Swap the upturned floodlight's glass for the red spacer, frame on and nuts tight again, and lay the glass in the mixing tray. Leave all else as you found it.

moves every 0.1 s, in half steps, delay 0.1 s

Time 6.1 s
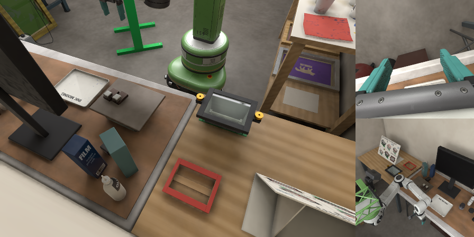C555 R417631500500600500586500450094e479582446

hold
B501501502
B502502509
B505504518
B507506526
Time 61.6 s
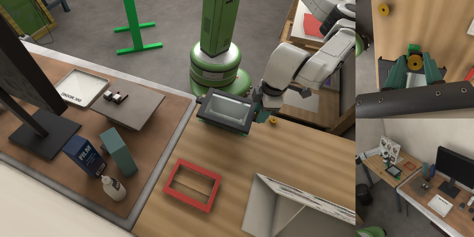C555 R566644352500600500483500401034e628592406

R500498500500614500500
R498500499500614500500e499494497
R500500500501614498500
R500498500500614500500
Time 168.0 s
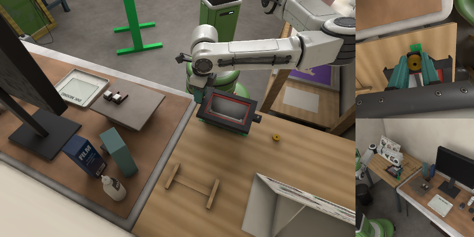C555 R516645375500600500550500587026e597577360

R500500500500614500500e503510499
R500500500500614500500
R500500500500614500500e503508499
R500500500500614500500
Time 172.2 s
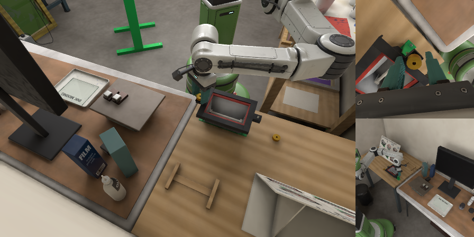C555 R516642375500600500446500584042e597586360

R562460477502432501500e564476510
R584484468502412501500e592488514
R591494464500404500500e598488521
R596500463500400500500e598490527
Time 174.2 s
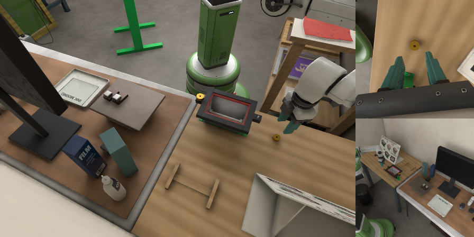C555 R589654347500600500509500400042e660587388

Re499512497
R500500500
hold
R500502500
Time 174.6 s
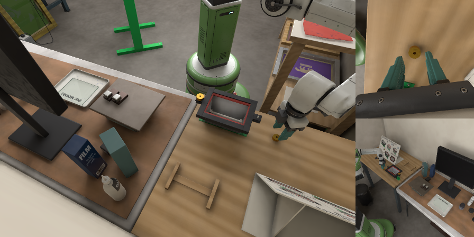C555 R589663347500600500508500400042e660591387

R500520500
R500540500502500501500
R500548500
R502544501
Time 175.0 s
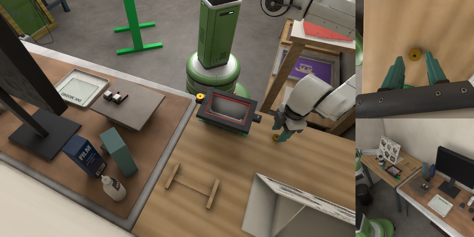C555 R589667347500600500508500400042e659594387

R500526500
hold
hold
R500498500500500500460
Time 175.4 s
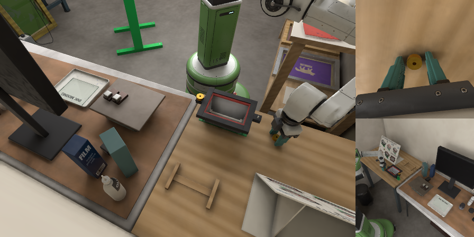C555 R589673346500600500508500400042e659598387

R500498500500500500460
R500500500500500500460
hold
R499500502500500500464
hold
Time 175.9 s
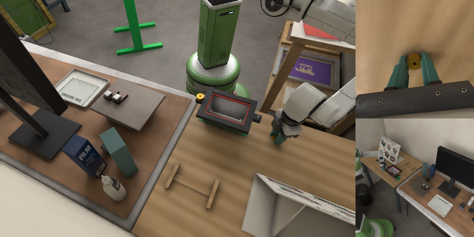C555 R589673346500600500508500400027e659598387

R500498500
hold
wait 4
R500464500500470500500e504474501
R500430500500436500500e504456501
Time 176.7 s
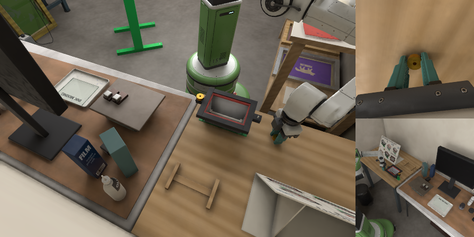C555 R589672346500600501511501401027e659598387

R497418501501414498500
R493426502501404498500
R486430504500400500500e495460496
R482436505500398500500e490458493
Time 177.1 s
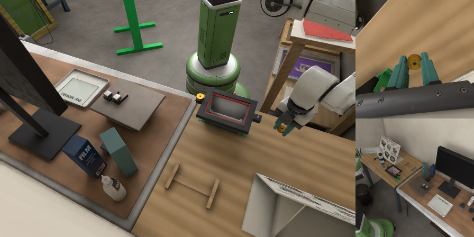C555 R588656347500600500568500426027e659590387

R477444505500398500500e487466489
R475452507500398500500e485468489
R475462507500396500500e483470488
R474470509500396500500e486472491
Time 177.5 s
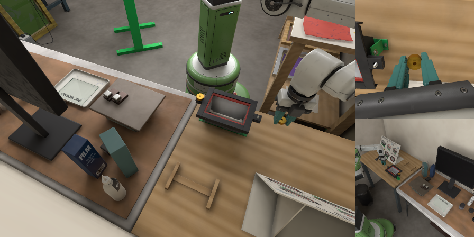C555 R583645348500600500600500492027e657582385

R472472508500398500500e481474488
R470474507500398500500e481472488
R468476507500398500500e479472487
R466480508499398502500e476470488
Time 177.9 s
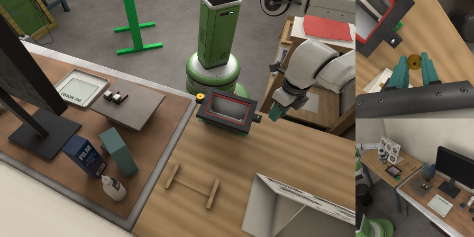C555 R577639349500600500578500562027e653576383

R463480509499398502500e473470487
R463482511500398500500e471468487
R461484511500398500500e469468486
R461484511500404500500e468468488
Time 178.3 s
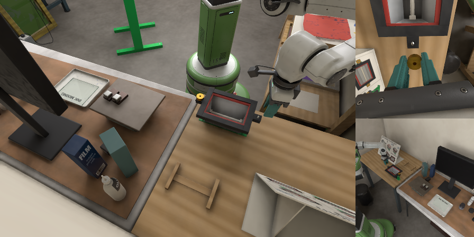C555 R570635351500600500516500599027e648569380

R475490507500438500500
R491496503500476500500
hold
hold
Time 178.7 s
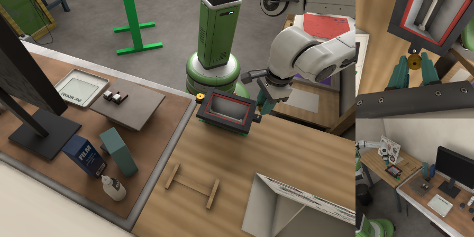C555 R565634353500600500479500598027e643565378

R500522500
R502542501500502500500
R502540501
R500526500
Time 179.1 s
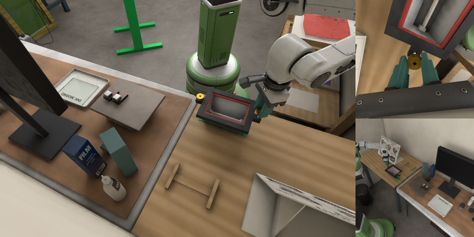C555 R566640353500600500480500598027e643568378

R500520500
R499518502
hold
R499504502
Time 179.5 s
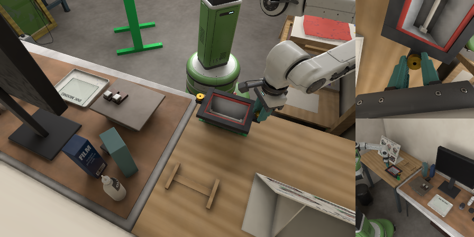C555 R566644352500600499480501598027e643571377

hold
hold
R499500504502544501500e502502501
R497498503502588501500
R497498503500608500500
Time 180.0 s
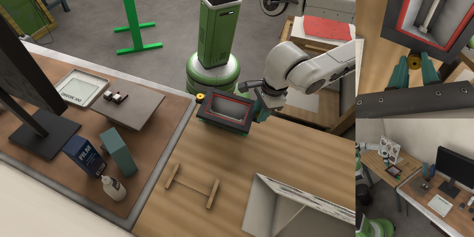C555 R566644352500600500491500600026e643571377

R499498504502608501500e503520497
R499498504502608501500
R499498504502610501500e503514499
R499498504502610501500
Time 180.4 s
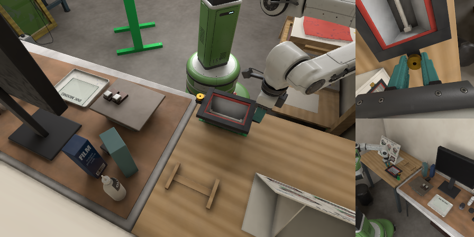C555 R566644352500600499563501578026e644575376

R499498504500610500500e499516497
R499498504501610498500
R499498504501608498500e499510497
R499498504503608499500
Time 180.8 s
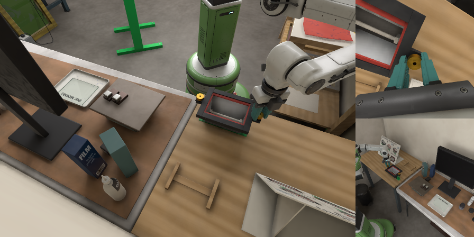C555 R566644352500600499599500510026e645578376

R499498504503610499500e501508498
R499498504500610500500
R499498504500610500500e502506501
R499498504501608498500
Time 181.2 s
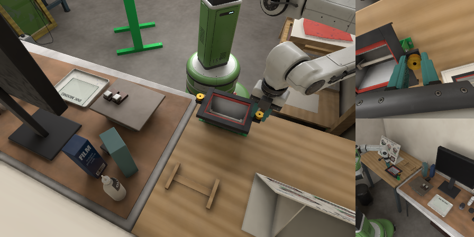C555 R566644352500600500578500437026e645581376

R501498504501608498500
R499498504500610500500e499512497
R499498504500610500500
R499498504500610500500e500502500
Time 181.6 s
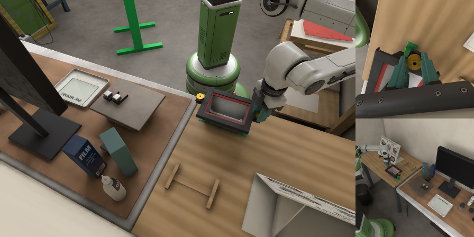C555 R565644352500600500511500401026e645583375

R499498504500610500500
R499498502500608500500
R499498502500608500500e502504501
R499498502500610500500
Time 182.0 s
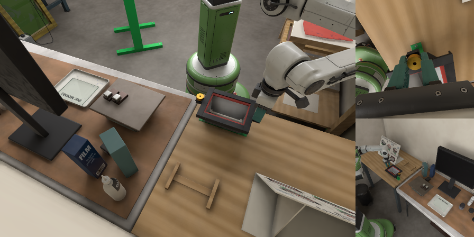C555 R566644352500600500438500422026e645585375

R499498502500608500500
R499498502500608500500e500504500
R499498502500608500500
R499498502500608500500
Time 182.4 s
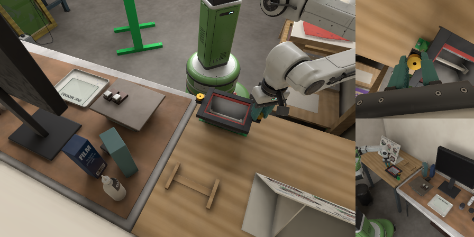C555 R566644352500600500401500489026e645586375

R499498502500608500510e500504500
R499498502500608500508
R499500502500600500500
R499498502500564500500e500500500
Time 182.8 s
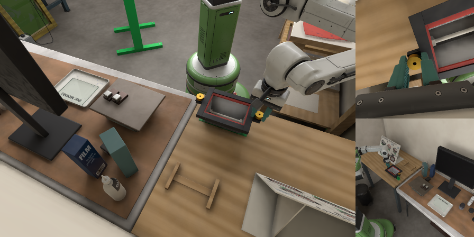C555 R566644352500600500422500563026e645587375

R499498504500526500500
hold
R500500500
hold
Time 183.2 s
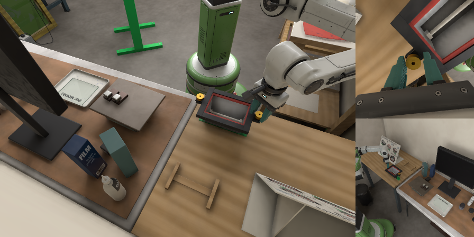C555 R565644353500600500443500582034e645587375

hold
R500500500500454500500
R500500500500406500500e500496500
R500498500500386500500
R500498500500386500500e500494500
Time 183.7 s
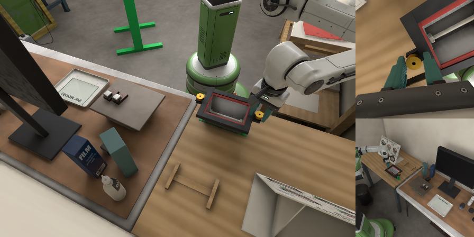C555 R566644353500600500420500560034e645587375

R500500500500386500500
R500500500500386500500e500492500
R500500500500386500500
R500498500500386500500e499486502
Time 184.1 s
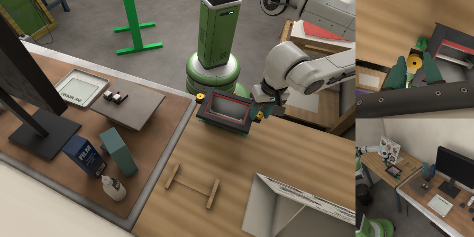C555 R566644353500600500402500481034e645586375

R499500502500384500500
R500498500500384500500
R500496500500386500500e500488500
R500500500500386500500
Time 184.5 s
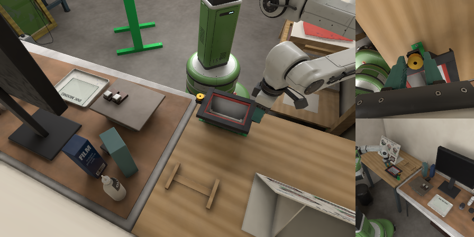C555 R565644353500600500449500414034e645585376

R499500502500386500500e496490499
R499502502500386500500
R500498500500386500500e501484503
R500500500500386500500
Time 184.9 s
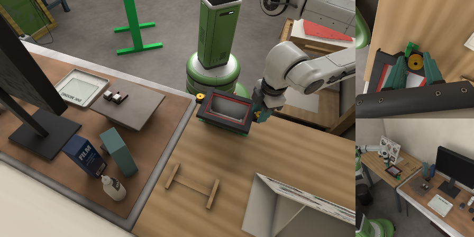C555 R566644353500600500529500404034e645583376

R500500500500384500500
R498498499500384500500e500488500
R500498500500386500500
R500500500500386500500e501482503
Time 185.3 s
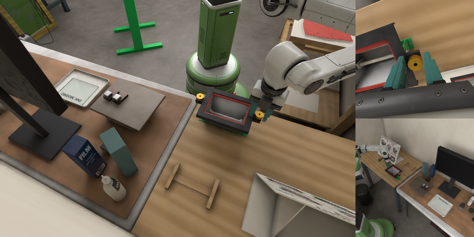C555 R565644353500600500590500457034e644580376

R500502500499386502500
R500498500499386502500
R499498502500386500500e499484502
R500500500500384500500
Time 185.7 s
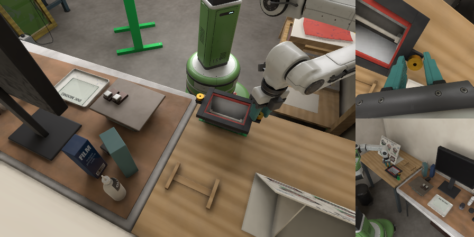C555 R566644353500600500592500538034e644578376

R500500500500384500500e497482501
R500500500500386500466
R499498502500386500500e497478503
R500500500499400502500
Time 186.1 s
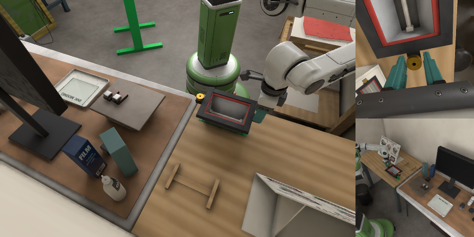C555 R566644353500600500534500594034e644574376

R500498500500478500500
R500498500500562500500e503510499
R499498504500608500500
R499498504500616500500e503514499
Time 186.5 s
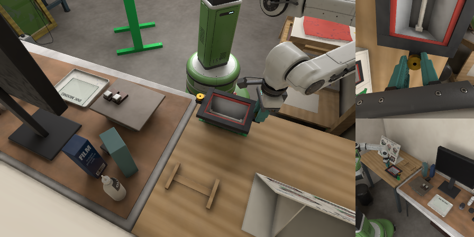C555 R566644352500600500514500599025e644573376

R499498504500618500500
R499498504500618500500
R499498504500618500500e503514499
R499498504500618500500
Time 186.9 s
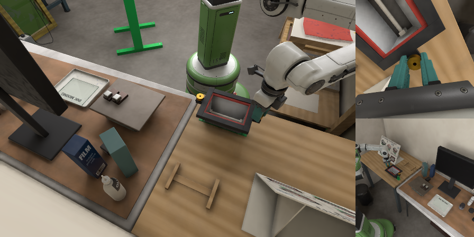C555 R566644352500600500583500556025e644577376

R499498504501618498500e503510499
R499498504500618500500
R499498504500618500500e499514497
R499498504501618498500
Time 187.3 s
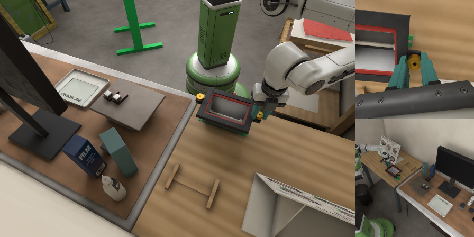C555 R566644352500600500597500476025e645580376

R499498504500618500500e500506500
R499498504500618500500
R499498504500618500500
R499498504500618500500e499510497
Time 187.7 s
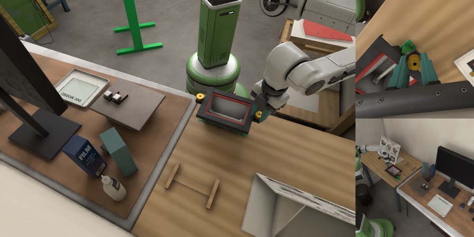C555 R566644352500600500548500412025e645582376

R499498504500618500500
R499498504500618500500e502502501
R499498504500618500500
R499498504500618500500
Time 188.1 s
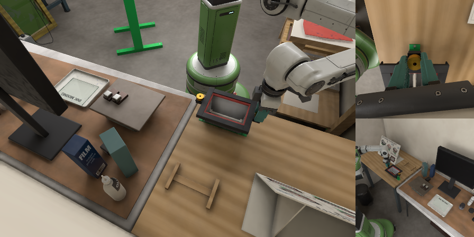C555 R566644352500600500467500406025e645584375

R499498504500618500500e502506501
R499498504500618500500
R499498504500618500500e501506498
R499498504500618500500
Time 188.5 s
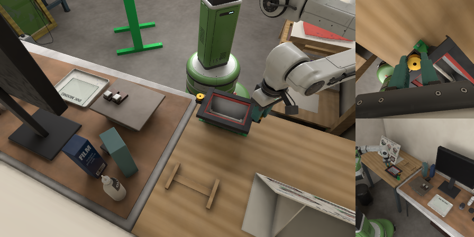C555 R566644352500600500408500461025e645586375

R499498504500618500500e502502501
R499498504500618500510
R499498504500618500509e502506501
R499498504500610500500
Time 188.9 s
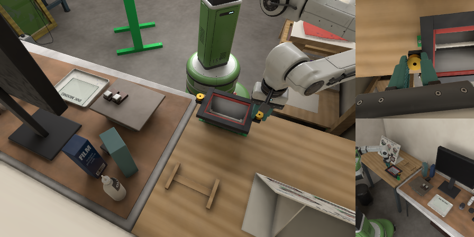C555 R566644352500600500409500543025e645587375

R499498504500570500500
R500500500500528500500
R500500500
hold
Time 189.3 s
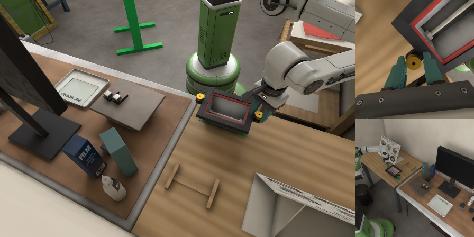C555 R565644353500600500443500582034e645588375

hold
hold
R500498500500454500500e500496500
R500498500500408500500e500492500
R500500500500386500500
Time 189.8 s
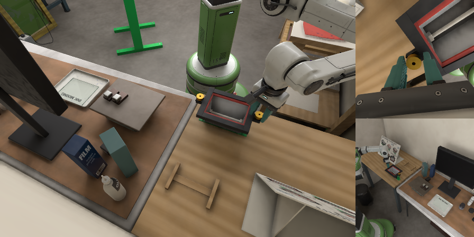C555 R565644353500600500426500568034e645588375

R500500500500386500500e500492500
R500500500500386500500
R500498500500386500500e501490503
R500502500500384500500
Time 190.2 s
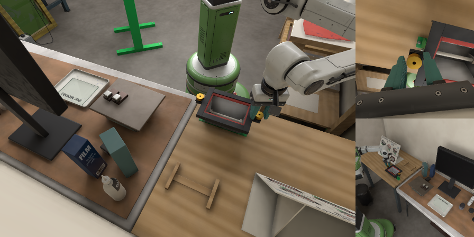C555 R565644353500600500400500491034e645586375

R499498502500384500500e501488503
R499496502500386500500
R500500500500386500500
R500500500500386500500e502490501
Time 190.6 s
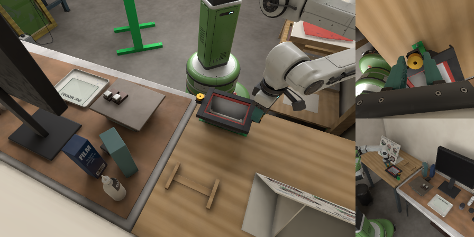C555 R565644353500600500440500420034e645585376

R500500500500386500500
R500498500500386500500
R500500500500386500500e496494499
R500498500500384500500
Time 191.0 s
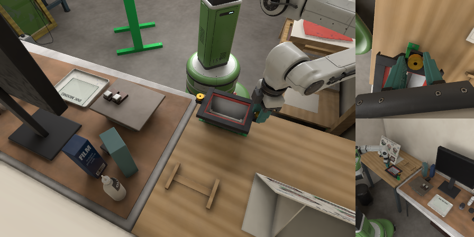C555 R565644353500600500518500402034e645584376

R499500502500384500500e501484503
R499500502500386500500
R500498500500386500500
R500498500500386500500e498490499
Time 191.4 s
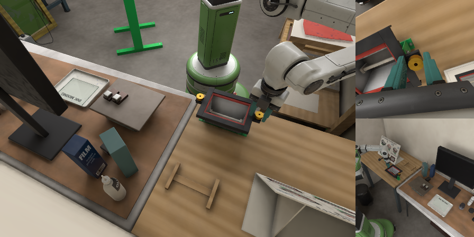C555 R565644353500600500585500448034e645581376

R500500500500386500500e501482503
R500500500500386500500
R500500500500384500500e501486503
R500498500499384502500
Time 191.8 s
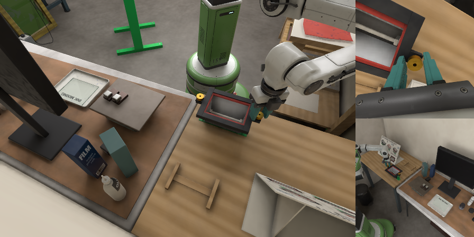C555 R566644353500600500596500528034e644579376

R500500500499386502500e499486502
R500500500500386500500
R499498502500386500466e496482501
R499500502500386500500
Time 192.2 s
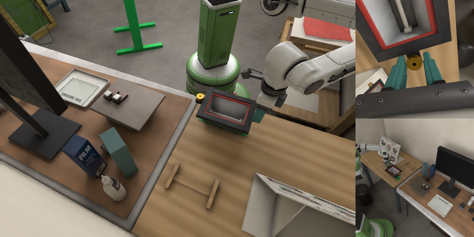C555 R565644353500600500543500590034e644575376

R500498500500400500500e497486501
R500500500500478500500
R500500500500562500500e502504501
R499500502502606501500
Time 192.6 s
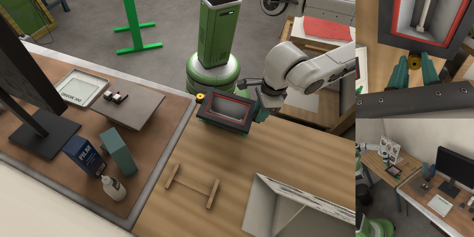C555 R566644352500600499505501600026e644573376

R499500504502616501500
R499500502500618500500e503514499
R499500502500616500500
R499500502500616500500
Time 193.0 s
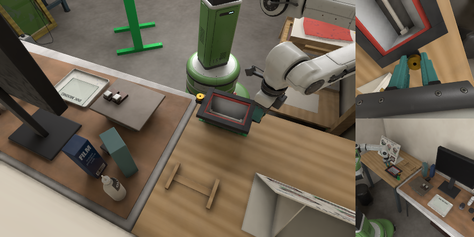C555 R566644352500600499577500564025e644576376

R499500502500616500500e499516497
R499500502501616498500
R499500502501616498500e499510497
R499500502500616500500
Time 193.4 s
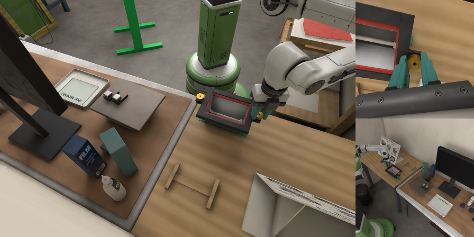C555 R566644352500600500599500486025e645580376

R499500502501616498500e499508497
R499500502501616498500
R499500504500616500500e498506499
R499500504500618500500
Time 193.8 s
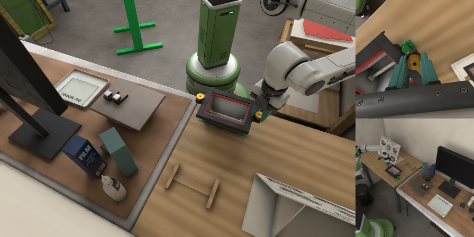C555 R566644352500600500556500417025e645582376

R499500504500618500500e497512497
R499500504500616500500
R497500503500616500500e499508497
R499500504500616500500
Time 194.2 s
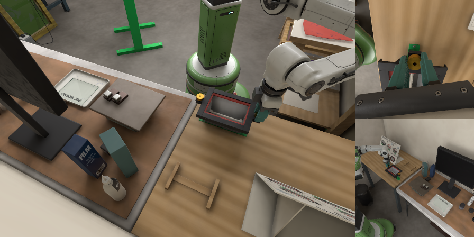C555 R566644352500600500477500403025e645584375

R499500504500616500500e498506499
R499500504500616500500
R499500504500616500500e500504500
R499500504500618500500
